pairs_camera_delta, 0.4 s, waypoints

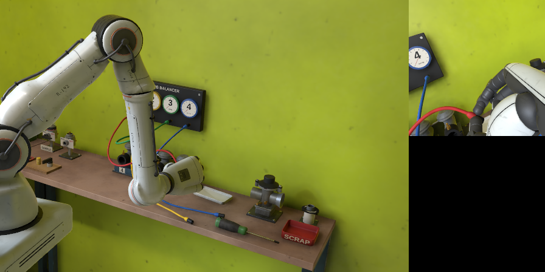R -81 112 1541, -17 11 98, 93 -30 20, 0, tips 25 52 155, 27 77 157, 9 64 89, -14 61 80, -31 59 73. Base. Camera 724, 7 -95 -32

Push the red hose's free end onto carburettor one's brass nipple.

position x=+2 y=-16 z=+41 rotation rx=+16.0 ry=+12.0 rz=+16.3 thumb thumb_x=+4 thumb_y=+24 thumb_z=-13 index index_x=+4 index_y=-23 index_z=-16 middle middle_x=+0 middle_y=-1 middle_z=+1 ring ring_x=+0 ring_y=+0 ring_z=+0 little little_x=+1 little_y=+0 little_z=+0 | base forward=+0 left=+0 turn_left=+0.0
